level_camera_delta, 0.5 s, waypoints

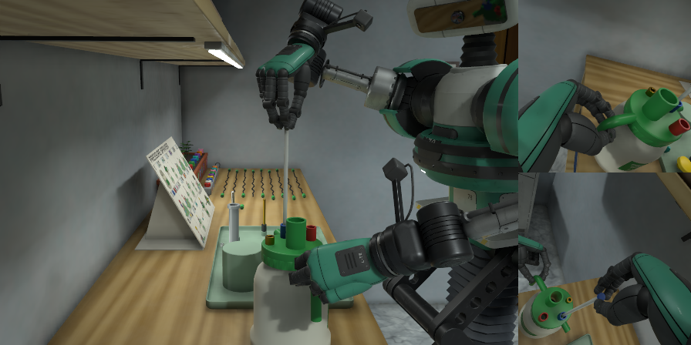R 48 74 798, -2 100 -5, -68 -4 -74, 4, tips 15 37 124, 24 57 125, 6 56 125, -10 43 56, -22 42 51. L 89 295 673, -15 59 79, 97 -7 24, 11, tips 15 -35 124, 25 -61 125, 7 -61 125, -10 -42 56, -22 -42 51. Base. Camera 474, 0 20 98, 100 -1 0

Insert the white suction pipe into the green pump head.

R502514502500500500496t501508497i499495499m500496498r500500500l500500500 L500500501500500500489t504469485i496516494m499514493r500500500l500500500 B500500500
